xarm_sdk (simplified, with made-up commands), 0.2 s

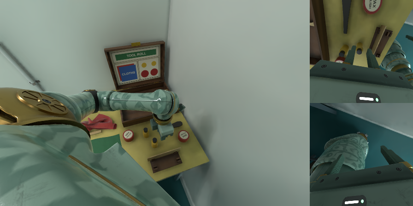R 186 -193 606, 0 0 -100, 0 -100 0, 110. L 329 198 890, -1 0 -100, -52 -86 0, 33. Base. Head 41 49. Camera 119 52 1386, 50 43 -75, 66 -75 0
right.set_servo_cartesian([186.3, -192.7, 606.3, 180.0, 0.0, 0.0])
right.set_gripper_position(850)
left.set_servo_cartesian([329.1, 198.3, 889.8, -180.0, 0.4, -31.0])
left.set_gripper_position(253)
base.move(0.0, 0.0, 0.0)
head.move(41.2, 48.7)

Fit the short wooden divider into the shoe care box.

right.set_servo_cartesian([186.2, -192.8, 606.3, 180.0, 0.0, 0.0])
left.set_servo_cartesian([305.2, 163.8, 887.5, -180.3, 0.5, -31.1])
base.move(0.0, 0.1, 0.0)
